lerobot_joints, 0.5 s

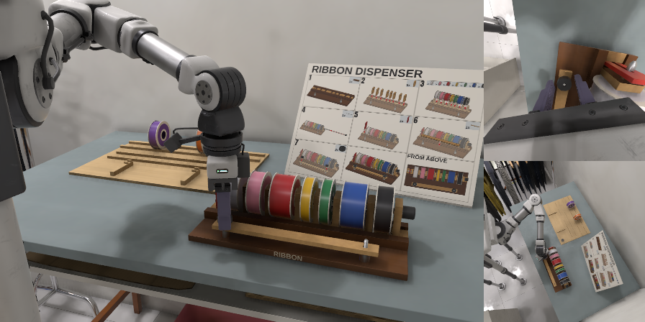R joints -35 104 102 142 91 72 134, 490 -166 53, 0 0 -100, 87 50 0, 39. Torso joints 610. Base. Camera -62 -500 383, 83 45 -33, 47 -88 -2
{"j1.pos": -35.0, "j2.pos": 103.7, "j3.pos": 101.9, "j4.pos": 141.9, "j5.pos": 90.8, "j6.pos": 71.8, "j7.pos": 134.4, "grip.pos": 36, "t1.pos": 609.6, "forward.pos": 0.0, "left.pos": 0.0, "turn_left.pos": 0.0}

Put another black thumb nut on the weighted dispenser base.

{"j1.pos": -36.9, "j2.pos": 106.2, "j3.pos": 95.9, "j4.pos": 142.1, "j5.pos": 84.5, "j6.pos": 73.6, "j7.pos": 136.1, "grip.pos": 36, "t1.pos": 609.7, "forward.pos": 0.0, "left.pos": 0.0, "turn_left.pos": 0.0}
